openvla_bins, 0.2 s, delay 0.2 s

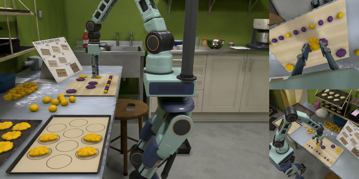R -236 -95 1426, -1 95 31, -6 30 -95, 43. Base. Camera 419, 1 -96 -29

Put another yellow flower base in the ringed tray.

134 140 90 128 132 129 79 128 128 128
